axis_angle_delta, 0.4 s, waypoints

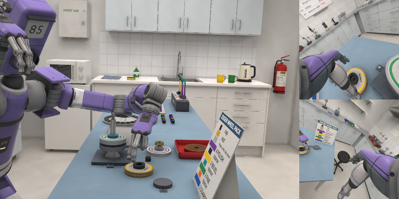R 371 -198 364, 0 0 -100, 100 0 0, 96, tips 15 -12 123, 21 106 124, 4 106 125, -13 107 122. L 517 167 70, -6 -4 -100, -21 98 -2, 96, tips 15 12 123, 24 -104 125, 6 -106 125, -10 -40 66. Base. Camera 1038 -720 427, -47 87 -17, 88 48 3

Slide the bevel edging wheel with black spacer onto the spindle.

right position: 0.0 0.0 0.0
left position: 0.8 -0.3 -1.7; rotation: 0.16 -0.60 -0.78 2.7; thumb: 0.0 -0.1 0.1; index: 0.0 -0.1 0.0; middle: 0.0 0.0 0.0; ring: 0.0 0.0 -0.1
base: 0.0 0.0 0.0
